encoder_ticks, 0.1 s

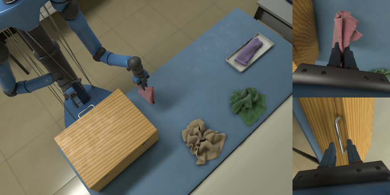R joints -59 -25 131 -48 -75 149, 365 -47 1032, 83 0 -56, 56 0 83, 30. L joints 18 12 108 5 -104 -15, 527 338 1011, 28 0 -96, -1 100 0, 12. Torso joints 787. Base. Camera 1174 -62 2425, -37 23 -90, 64 77 -7
1373,1764,3536,1507,1192,3742,30,2248,2179,3274,2104,867,1876,12,787,0,0,2048

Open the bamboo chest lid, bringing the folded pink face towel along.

1361,1766,3524,1501,1190,3757,30,2246,2179,3275,2101,868,1876,6,787,0,0,2048
